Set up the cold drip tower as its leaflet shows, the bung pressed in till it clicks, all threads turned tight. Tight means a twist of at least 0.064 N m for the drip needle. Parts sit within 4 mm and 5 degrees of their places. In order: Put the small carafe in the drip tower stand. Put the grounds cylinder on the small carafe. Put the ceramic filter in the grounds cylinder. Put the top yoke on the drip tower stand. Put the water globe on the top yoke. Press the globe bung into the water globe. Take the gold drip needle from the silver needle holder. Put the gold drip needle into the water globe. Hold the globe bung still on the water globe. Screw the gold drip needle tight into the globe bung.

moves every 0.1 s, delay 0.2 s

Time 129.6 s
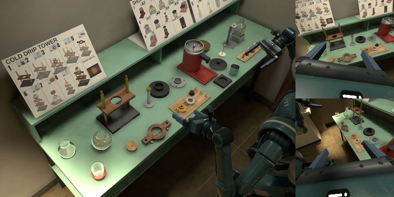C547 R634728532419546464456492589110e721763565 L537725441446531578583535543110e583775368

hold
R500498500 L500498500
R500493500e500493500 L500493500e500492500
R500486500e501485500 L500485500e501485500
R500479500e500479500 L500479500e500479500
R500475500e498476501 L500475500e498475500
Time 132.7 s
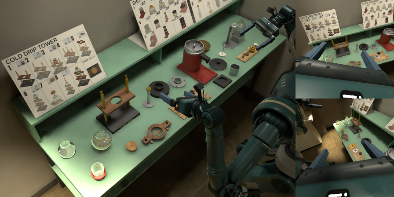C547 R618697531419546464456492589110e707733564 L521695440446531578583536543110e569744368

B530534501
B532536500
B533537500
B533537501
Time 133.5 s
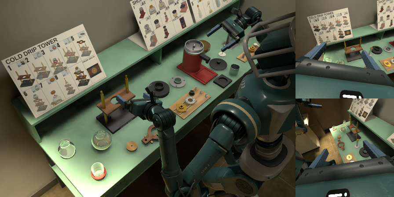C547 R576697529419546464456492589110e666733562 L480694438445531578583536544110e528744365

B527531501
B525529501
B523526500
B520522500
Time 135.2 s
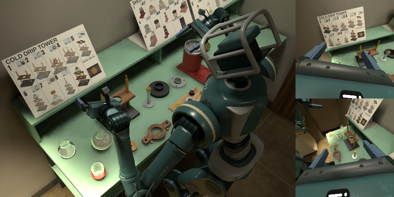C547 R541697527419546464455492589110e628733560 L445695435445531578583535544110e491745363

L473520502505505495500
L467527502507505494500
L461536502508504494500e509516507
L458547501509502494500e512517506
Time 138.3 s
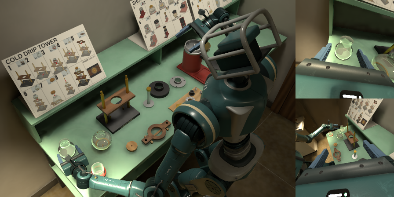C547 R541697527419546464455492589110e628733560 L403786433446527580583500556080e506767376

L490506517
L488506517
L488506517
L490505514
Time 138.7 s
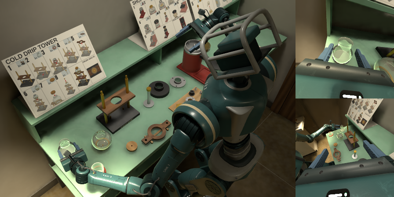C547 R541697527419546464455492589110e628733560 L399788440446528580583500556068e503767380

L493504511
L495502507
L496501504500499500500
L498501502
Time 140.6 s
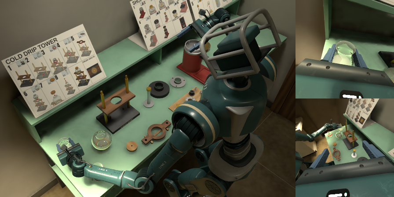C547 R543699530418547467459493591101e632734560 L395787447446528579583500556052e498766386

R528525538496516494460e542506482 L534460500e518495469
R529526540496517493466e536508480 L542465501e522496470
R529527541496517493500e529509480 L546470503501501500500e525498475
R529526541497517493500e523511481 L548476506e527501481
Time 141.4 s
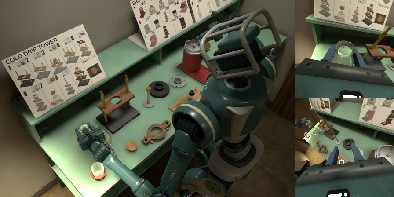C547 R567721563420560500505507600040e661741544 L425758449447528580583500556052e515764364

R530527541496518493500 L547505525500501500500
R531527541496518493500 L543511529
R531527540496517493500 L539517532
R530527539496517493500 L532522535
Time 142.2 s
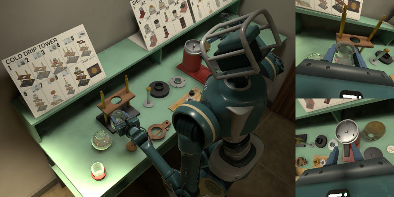C547 R594744598441576528556513582040e668744536 L462767473448528580584500555052e542777380

R530526538497517493500e498494506 L500528535
R531527538497517493500e496494508 L494518528
R531527538496517493500e495491511 L490510521
R529527538496517493500 L489505515499501499500
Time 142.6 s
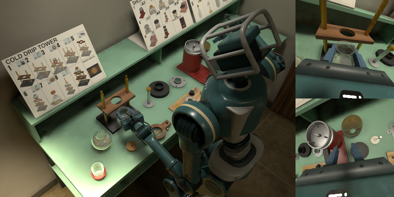C547 R608756615458583536576511564040e669742538 L465780491448527581584500554052e546781394

R529527537497517493500 L493502507
R527526534497516494500 L497500502500500500500
R523524531498514495500
R516520524499511496500
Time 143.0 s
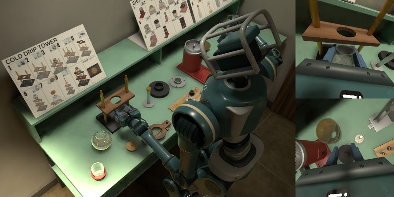C547 R621769631477589539591505542040e665737544 L462783498449528581585500553052e541782400

R510517517499508497500
R503512510499504498500
R500507505
R499504502 L500500500
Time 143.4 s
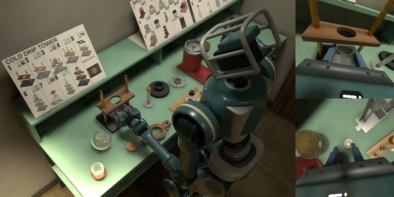C547 R629778642489592539597501526040e657737549 L462783498449528581585500553052e541782400

hold
hold
hold
hold
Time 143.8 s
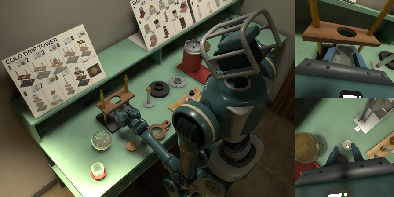C547 R629780643490592538597500525040e655737550 L462783498449528581585500553052e541782400

L497502505
L493503510
L491504513
L489504514
L489503513
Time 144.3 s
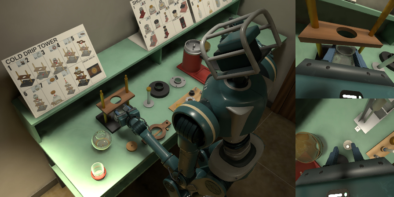C547 R629780643490592538597500525040e655737550 L460784500449528581585500553052e540782402

L491503512
L494503508
L496503504
L498504502
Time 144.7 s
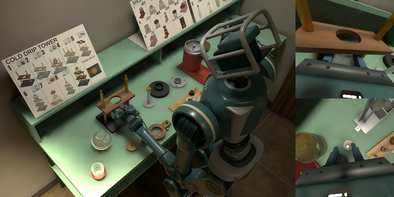C547 R629780643490592538597500525040e655737550 L455786506449528581585500553052e535782407

L499505501
hold
hold
L499500500500500500500
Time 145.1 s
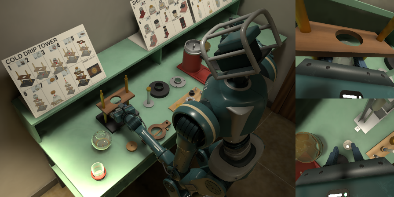C547 R629780643490592538597500525040e655737550 L454786507449527581585500553052e534782408

hold
hold
hold
L500500500
hold
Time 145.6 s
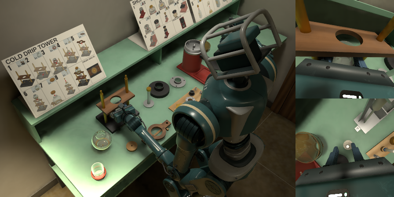C547 R629780643490592538597500525040e655737550 L454786507449527581585500553051e534782408

hold
hold
L500500500500500500517
hold
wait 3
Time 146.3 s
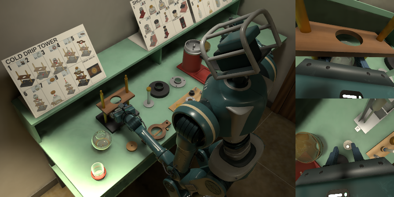C547 R629780643490592538597500525040e655737550 L454786507449527581585500553065e534782408

hold
L504502494499500499500
L508504486
L514504476
L518501470
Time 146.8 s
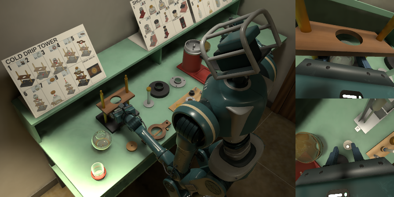C547 R629780643490592538597500525040e655737550 L455787506449528581585500553068e535782407

L518499468498499498500
L513498468496498496500
L506495462493496493500
L500492454490495491510
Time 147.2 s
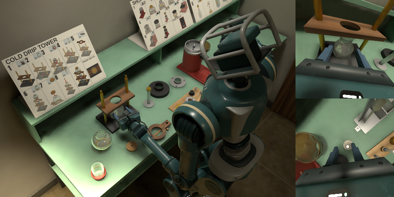C547 R629780643490592538597500525040e655737550 L462787494449530580584500554068e543782396

L496490450488494490500
L492490449487494489500
L490492449488494488500
L489492449488494488500
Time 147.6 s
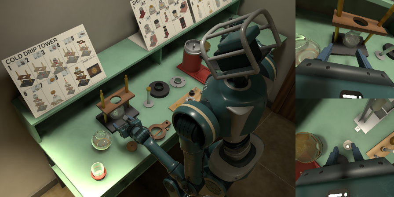C547 R629780643490592538597500525040e655737550 L463784474448547572580497560077e548780389

L487493448487494489500
L486494448487494489500
L485495449488493488500
L483496449488493489500
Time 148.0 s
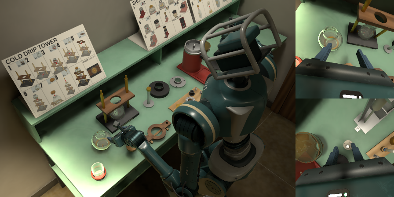C547 R629780643490592538597500525040e655737550 L459780451452567557574496567078e539778381

L482498448487494489500
L481500449487494488500
L481503454488494489500e473478476
L483506461490495491500e478477475
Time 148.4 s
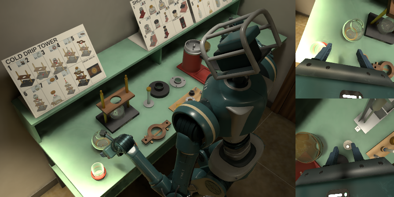C547 R629780643490592538597500525040e655737550 L452778429461583539566497575078e527772372

L486510472492496493500e484480479
L489511483494497495500e488483484
L493510493e494490491
L497508499
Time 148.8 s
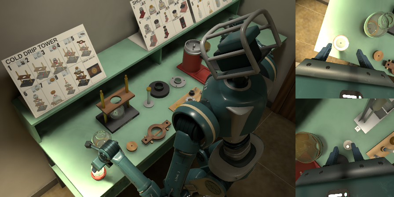C547 R629780643490592538597500525040e655737550 L445781412471593523560499580078e517763362

L499504501
hold
hold
hold
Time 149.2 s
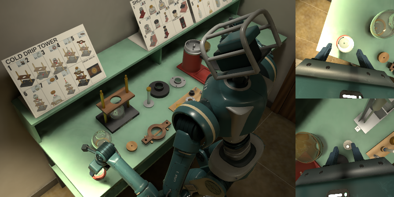C547 R629780643490592538597500525040e655737550 L443784410473594520559500581078e516761360

hold
L500507502500499500496
L498515504
L496520505
L494522505
L494520504
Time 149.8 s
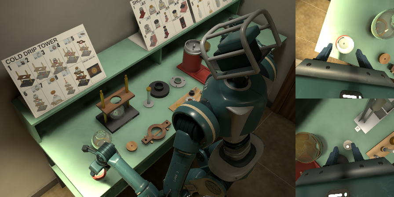C547 R629780643490592538597500525040e655737550 L443787411473594520558500581074e516762361

L495517504
L497511503
L498507501
L499503501
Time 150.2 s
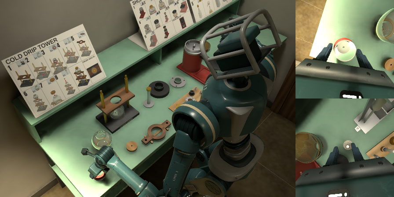C547 R629780643490592538597500525040e655737550 L440796413473594520558500581074e516763362

hold
hold
L500500500500500500477
hold
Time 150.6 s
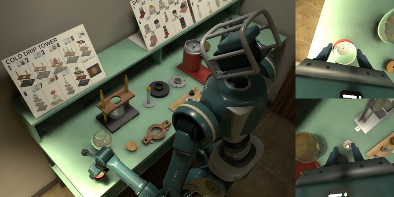C547 R629780643490592538597500525040e655737550 L440798413473594520558500581074e516764363

hold
hold
hold
hold
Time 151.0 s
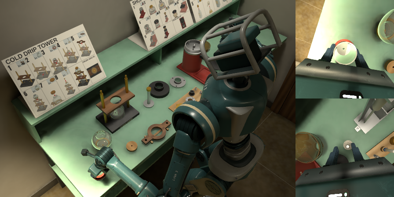C547 R629780643490592538597500525040e655737550 L440798413473594520558500581058e516764363

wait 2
L500492500
L501483500
L502474502500501500500
L505467506
L512464517500502500500e486497504
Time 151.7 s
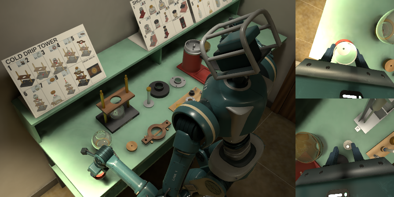C547 R629780643490592538597500525040e655737550 L440794413473594520558500581058e515763362

L518466527500502500500e481492503
L520469534500502500500e473478494
L520473538500503500500e466471494
L519476542500503499500e461469501
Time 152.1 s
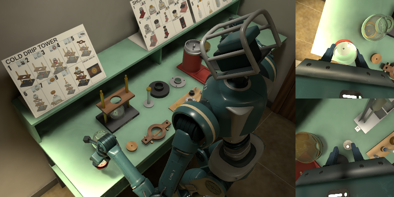C547 R629780643490592538597500525040e655737550 L445780420473594520560500580058e509760362

L518478544501502499500e460472511
L515479544501502499500e460473518
L512481543501503500500e465484528
L510483545501503500500e469494540
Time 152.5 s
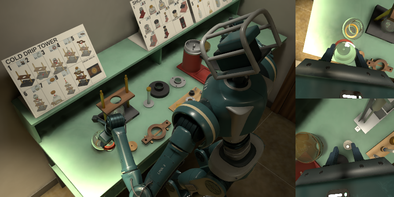C547 R629780643490592538597500525040e655737550 L453768438474594521563501578058e493747363

L509484548501502499500e471494546
L506484549500502500500e473489547
L504485550500503500500e476486547
L502487551501503500500e480484546
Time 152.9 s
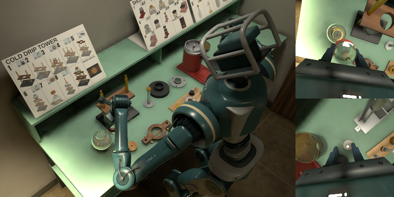C547 R629780643490592538597500525040e655737550 L457761458475594522566500575058e478742379

L500489551501503500500e483481545
L498492551e488483545
L495495550501502500500
L493499548501503500500
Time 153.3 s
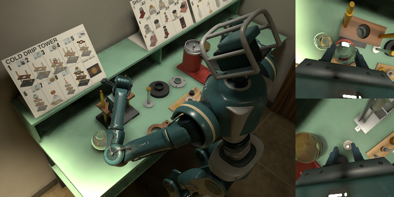C547 R629780643490592538597500525040e655737550 L458755481476594522569501573058e469735400

L493505542
L494510530501501500500
L496514517
L497513507501501500500
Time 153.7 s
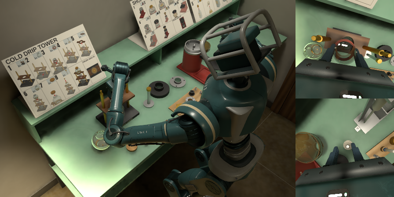C547 R629780643490592538597500525040e655737550 L456754501477595523571500571058e468732419

L499510502
L500505500
hold
hold
